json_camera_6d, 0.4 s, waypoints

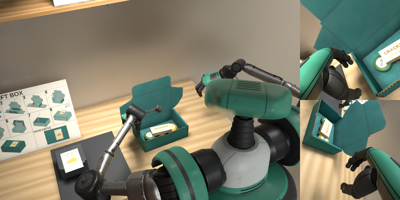R 275 -32 1454, -7 58 81, -100 -4 -5, 36, tips 15 21 125, 23 72 125, 6 73 125, -10 40 66, -22 39 60. L -67 134 1362, 4 77 64, 32 60 -74, 60, tips 15 -9 124, 24 -84 126, 6 -84 126, -10 -40 66, -22 -39 60. Base. Camera 1912, -4 -79 -61
{"right": {"position": [0.275, -0.032, 1.454], "rotation": [-0.006, 0.814, -0.580, -0.998, -0.044, -0.051], "gripper": 0.036, "thumb": [0.015, 0.021, 0.125], "index": [0.023, 0.072, 0.125], "middle": [0.006, 0.073, 0.125], "ring": [-0.010, 0.040, 0.066], "little": [-0.022, 0.039, 0.060]}, "left": {"position": [-0.067, 0.134, 1.362], "rotation": [0.947, -0.233, 0.221, 0.319, 0.596, -0.737], "gripper": 0.060, "thumb": [0.015, -0.009, 0.124], "index": [0.024, -0.084, 0.126], "middle": [0.006, -0.084, 0.126], "ring": [-0.010, -0.040, 0.066], "little": [-0.022, -0.039, 0.060]}, "base": [0.000, 0.000, 0.000]}

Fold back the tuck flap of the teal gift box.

{"right": {"position": [0.258, -0.046, 1.440], "rotation": [-0.309, 0.750, -0.584, -0.950, -0.271, 0.154], "gripper": 0.037, "thumb": [0.015, 0.021, 0.125], "index": [0.023, 0.072, 0.125], "middle": [0.006, 0.073, 0.125], "ring": [-0.010, 0.041, 0.066], "little": [-0.021, 0.039, 0.060]}, "left": {"position": [-0.096, 0.124, 1.345], "rotation": [0.870, -0.442, 0.217, 0.466, 0.593, -0.657], "gripper": 0.060, "thumb": [0.015, -0.009, 0.124], "index": [0.024, -0.084, 0.126], "middle": [0.006, -0.084, 0.126], "ring": [-0.010, -0.040, 0.066], "little": [-0.021, -0.039, 0.059]}, "base": [0.000, 0.000, 0.000]}
